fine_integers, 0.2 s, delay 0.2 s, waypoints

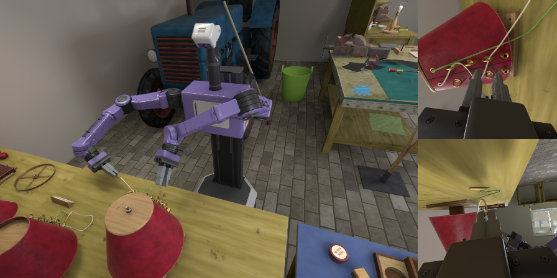R 542 -356 78, 10 87 -49, -99 8 -5, 5. L 575 -40 168, 84 11 -54, -55 29 -79, 20. Base. Camera 990 383 787, -72 -34 -61, -37 92 -8
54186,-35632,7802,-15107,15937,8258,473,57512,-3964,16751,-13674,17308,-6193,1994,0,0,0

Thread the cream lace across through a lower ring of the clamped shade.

49051,-31354,13888,-16725,13676,8005,0,49148,-8566,21980,-18364,17113,-5954,1994,2,0,-6
